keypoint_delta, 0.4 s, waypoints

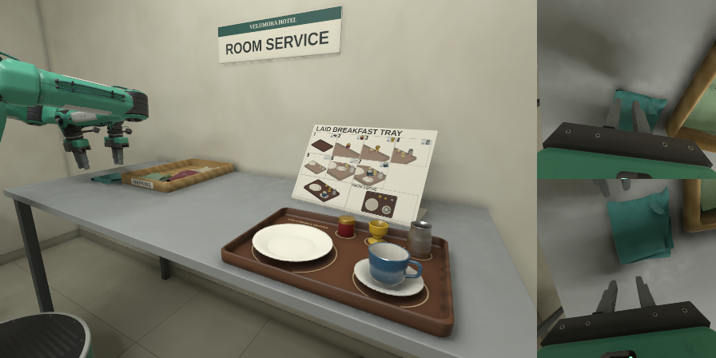R -812 257 1203, 6 99 12, 88 0 -48, 34. L -728 265 1335, -1 100 -3, 92 0 -40, 20. Base. Camera 335, 0 25 97, 100 0 0

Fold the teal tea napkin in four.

R498500497498500503506500498 L510511470495500514509500493 B500500500
